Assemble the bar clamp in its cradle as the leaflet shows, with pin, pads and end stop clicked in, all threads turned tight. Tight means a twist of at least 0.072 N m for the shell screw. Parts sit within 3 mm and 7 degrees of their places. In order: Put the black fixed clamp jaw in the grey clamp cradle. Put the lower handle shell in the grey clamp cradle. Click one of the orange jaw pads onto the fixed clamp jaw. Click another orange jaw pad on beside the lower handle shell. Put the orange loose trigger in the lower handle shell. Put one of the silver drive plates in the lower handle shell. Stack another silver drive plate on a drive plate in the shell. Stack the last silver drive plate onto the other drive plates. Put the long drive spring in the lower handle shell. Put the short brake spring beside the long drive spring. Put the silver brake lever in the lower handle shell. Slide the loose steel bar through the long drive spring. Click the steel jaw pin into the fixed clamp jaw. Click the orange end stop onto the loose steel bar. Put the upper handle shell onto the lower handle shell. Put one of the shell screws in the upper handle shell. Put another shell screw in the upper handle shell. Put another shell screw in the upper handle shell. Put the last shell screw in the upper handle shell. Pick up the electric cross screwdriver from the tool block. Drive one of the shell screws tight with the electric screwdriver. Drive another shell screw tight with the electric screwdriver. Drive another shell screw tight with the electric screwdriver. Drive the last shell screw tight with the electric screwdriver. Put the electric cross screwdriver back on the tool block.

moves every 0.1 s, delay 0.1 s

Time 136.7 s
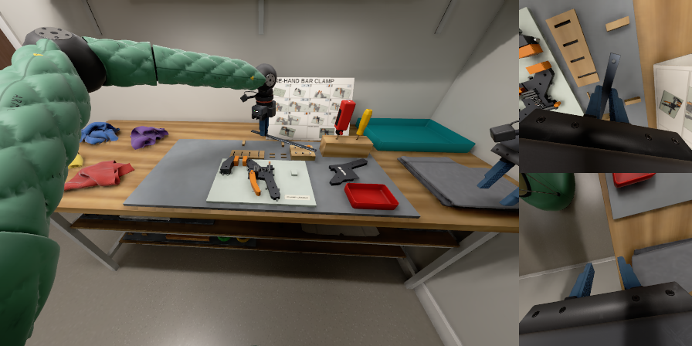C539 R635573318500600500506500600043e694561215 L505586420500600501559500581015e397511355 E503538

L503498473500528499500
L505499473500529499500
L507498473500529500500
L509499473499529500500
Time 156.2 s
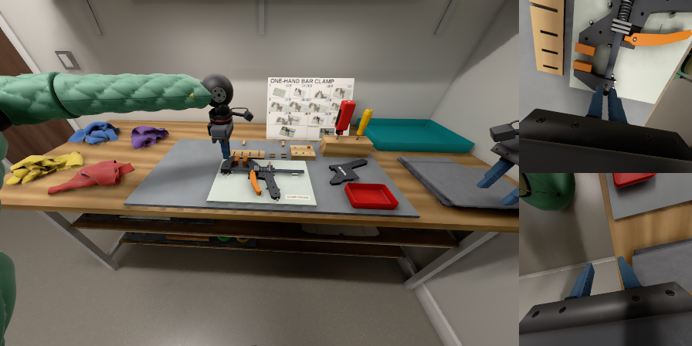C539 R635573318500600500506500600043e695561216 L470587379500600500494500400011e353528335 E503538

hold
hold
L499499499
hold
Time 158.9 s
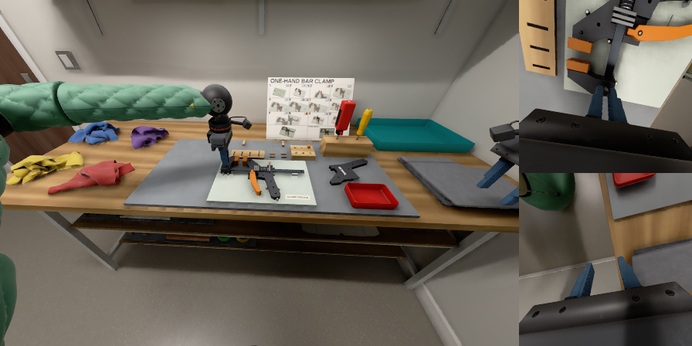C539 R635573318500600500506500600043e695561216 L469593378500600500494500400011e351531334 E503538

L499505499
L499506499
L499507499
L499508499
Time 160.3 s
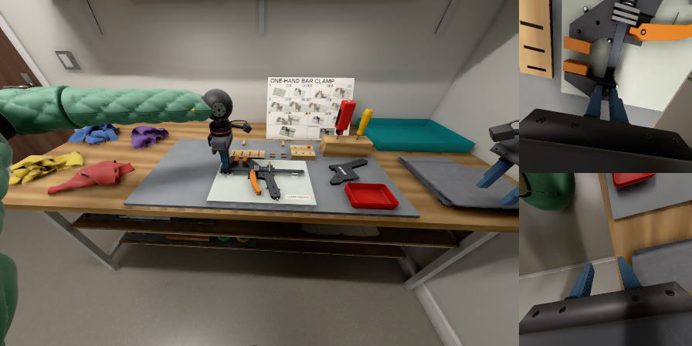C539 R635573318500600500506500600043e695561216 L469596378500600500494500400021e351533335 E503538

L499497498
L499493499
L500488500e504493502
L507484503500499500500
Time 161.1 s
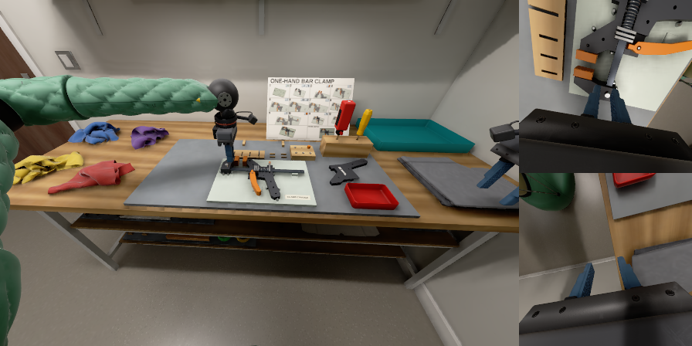C539 R635573318500600500506500600043e695561216 L476589381500600500498500400029e358528339 E503538

L555498524501490499500e557494533
L555498524501490499500e557496530
L554498523501490499500e558499528
L556498524501490500500e560500526
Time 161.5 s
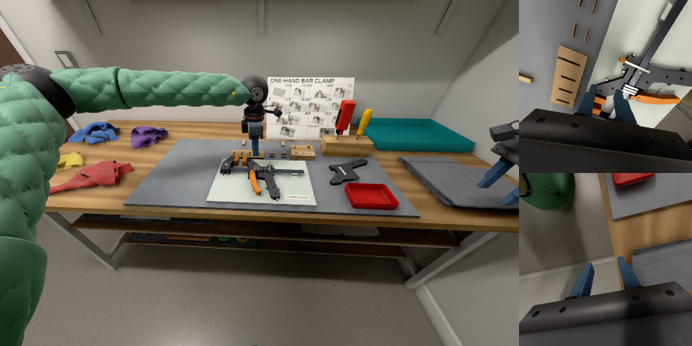C539 R635573318500600500506500600043e694561216 L498589391500600499512500401032e379525351 E503538

L556497525501490500500e560501523
L556498524500490499500e563502521
L556498525500490499500
L555498524501490499500
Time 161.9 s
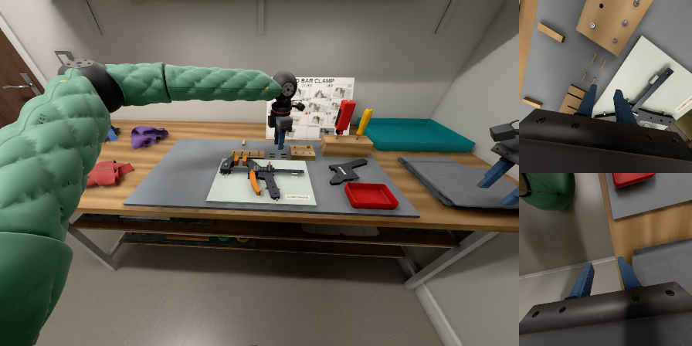C539 R634573318500600500506500600043e694561216 L522589401499600499526499403032e403524360 E503539

L554498524501490500500
L552498523501491500500
L547499521501492499500
L531505514501494499500
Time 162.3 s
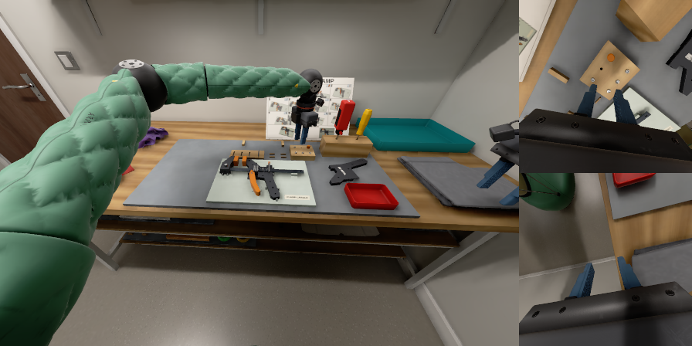C539 R634573318500600500506500600043e694561216 L545589412499600499539499408032e427526365 E503538

L516510507
L504509503
hold
L499498499501499500500
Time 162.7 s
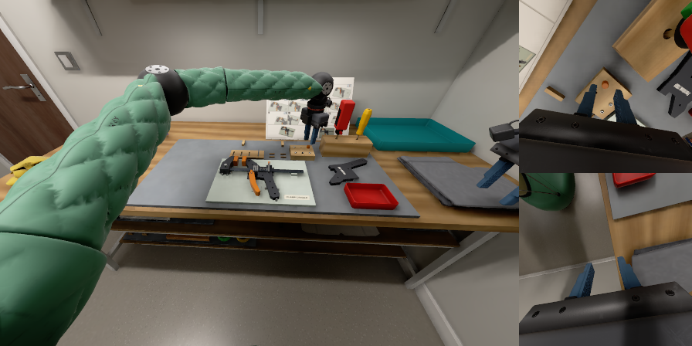C539 R634573317500600500506500600043e694561216 L554592416500600499544499410032e437528366 E503538

hold
hold
L499499500
hold
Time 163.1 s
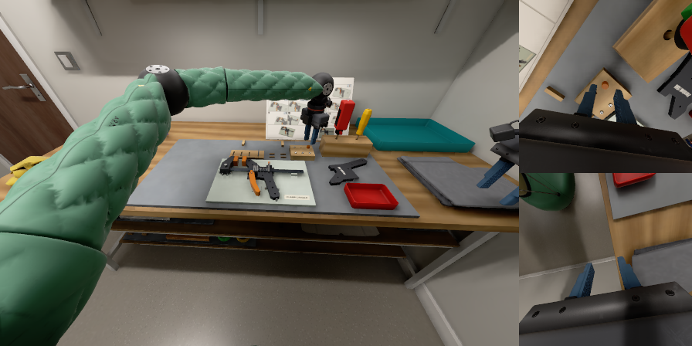C539 R634573318500600500506500600043e694561216 L554592416500600500545500411032e437528366 E503538

hold
hold
hold
L499505499
L499512499
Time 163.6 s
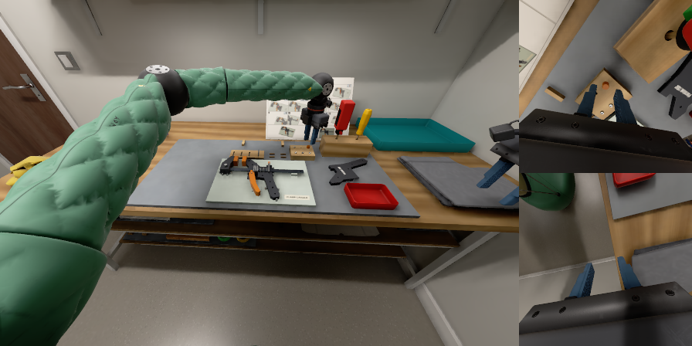C539 R634573318500600500506500600043e694561216 L554592416500600500545500411032e437528366 E503538

L498516499
L498514499
L499508499
hold
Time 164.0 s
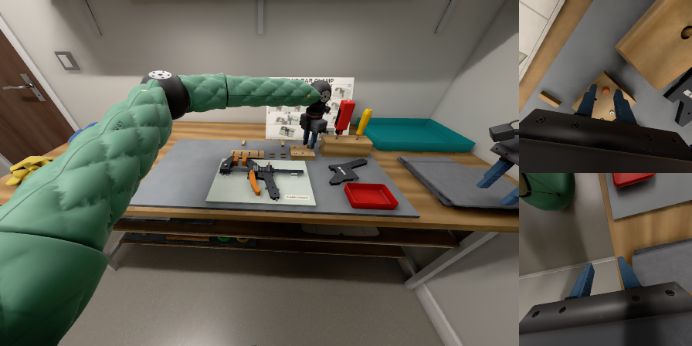C539 R634573318500600500506500600043e694561216 L554599416500600500545500411032e437531367 E503538

hold
L499498499500500499468
hold
L498499499
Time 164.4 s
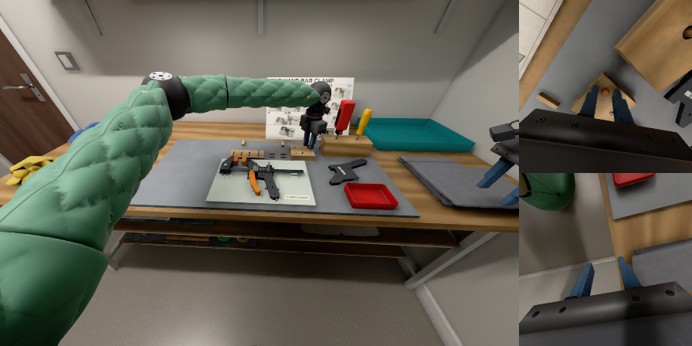C539 R634573318500600500506500600043e694561216 L554599416500600500545500411015e437532367 E503538

hold
L499497499
L499492499
L499485498
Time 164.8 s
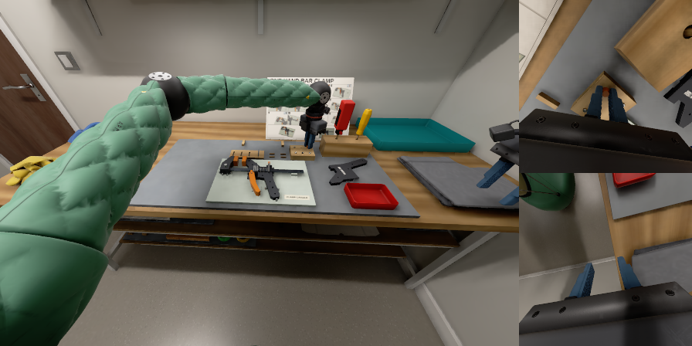C539 R634573318500600500506500600043e694561216 L554599416500600500545499411013e437532367 E503538

L497481493
L494482486
L488487473e490490498
L484494461
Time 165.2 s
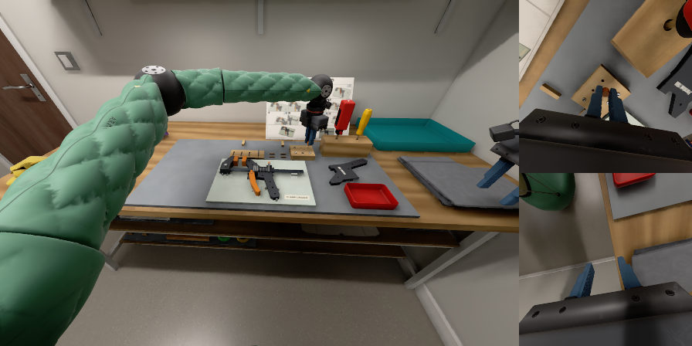C539 R634573317500600500506500600043e694561216 L553592412500600500545500411013e435529366 E503538

L481497452
L480499450
L480499448
L481499448
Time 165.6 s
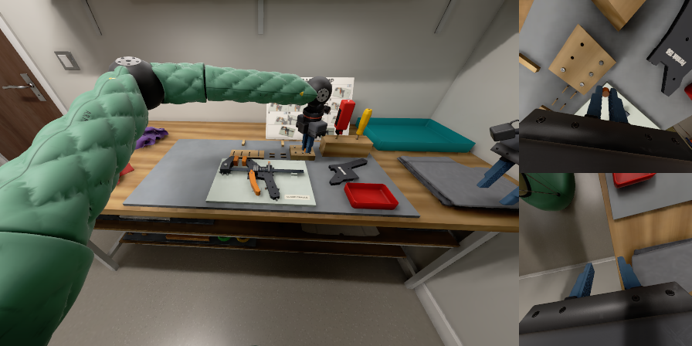C539 R634573318500600500506500600043e694561216 L545591393501600501545500411013e423524364 E503538

L482499454
L484501460
L489506472e494500499
L494509485e501503501
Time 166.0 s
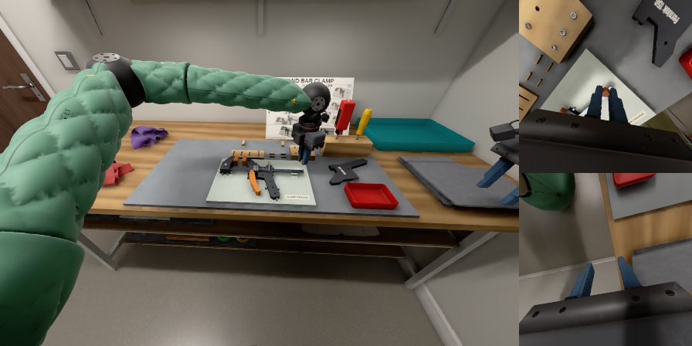C539 R634573318500600500506500600043e694561216 L539592376501600500545500411013e414522363 E503538

L498507494e504505502
Le504506502
hold
hold
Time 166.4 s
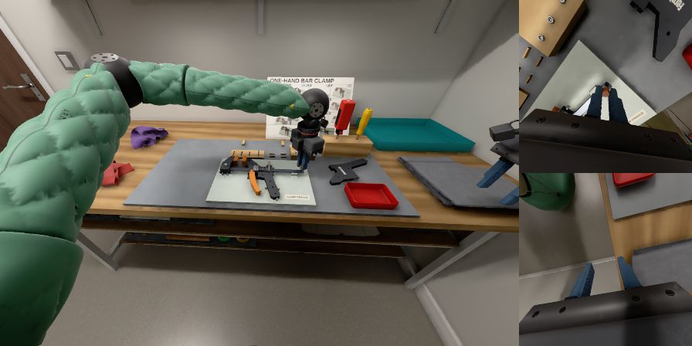C539 R634573318500600500506500600043e694561216 L538595374500600500545499411013e413522362 E503538

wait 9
L499500499
hold
L498500498
L498500498
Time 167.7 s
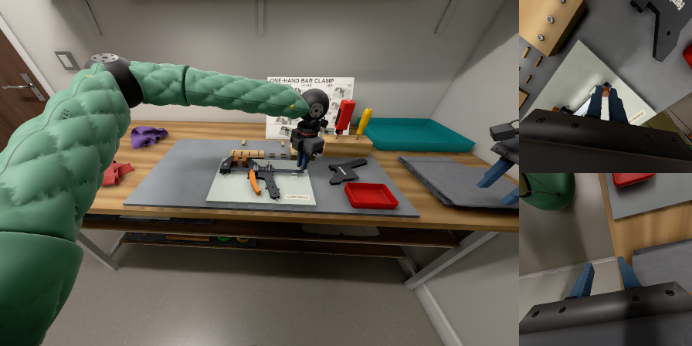C539 R634573318500600500506500600043e694561216 L538595374500600500545500411013e413522362 E503538

L499501499
L499502499
L499502499
L499502499
